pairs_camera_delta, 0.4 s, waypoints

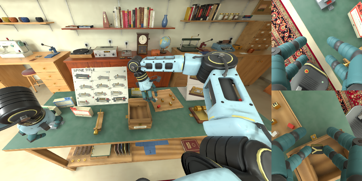R 98 43 539, 44 78 45, -34 61 -72, 32, tips 19 -24 131, 19 24 131, -19 18 130, -19 -17 130. L -374 152 378, -42 54 73, 47 -56 68, 32, tips 19 24 131, 19 -24 131, -19 -24 131, -19 24 131. Base. Head -29 40. Camera 580, 0 -77 -64

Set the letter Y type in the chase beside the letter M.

R: position x=-27 y=-1 z=-29 rotation rx=-0.6 ry=-6.2 rz=-5.4 grip=-1 thumb thumb_x=+0 thumb_y=+0 thumb_z=+0 index index_x=+0 index_y=+0 index_z=-1 middle middle_x=+0 middle_y=-15 middle_z=-5 ring ring_x=+0 ring_y=+14 ring_z=-5 | L: position x=+0 y=+0 z=+0 rotation rx=+0.3 ry=+0.3 rz=+0.2 grip=-1 index index_x=+0 index_y=+0 index_z=+0 middle middle_x=+0 middle_y=+0 middle_z=+0 ring ring_x=+0 ring_y=+0 ring_z=+0
